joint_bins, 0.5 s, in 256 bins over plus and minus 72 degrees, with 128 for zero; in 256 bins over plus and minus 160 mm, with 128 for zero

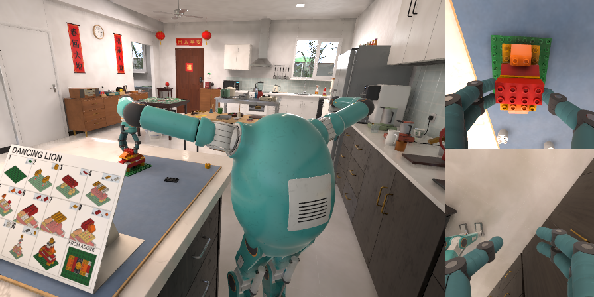R joints 78 105 -76 70 -72 88 -104, 362 -661 120, -1 -1 -100, -4 -100 1, 45, tips 0 -32 146, 12 30 146, -12 31 147. L joints 87 89 -77 68 -77 90 -141, 469 558 115, -1 0 -100, -77 -64 0, 57, tips 0 37 145, 12 -38 146, -12 -38 146. Torso joints 477. Base. Camera -742 542 502, 88 -36 -31, -36 -93 4

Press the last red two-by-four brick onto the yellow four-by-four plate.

128 128 128 128 128 128 128 91 128 128 128 128 128 128 128 128 128 127 129 128 130 128 126 128 86 128 128 128 128 128 128 128 128 128 128 128 128 128
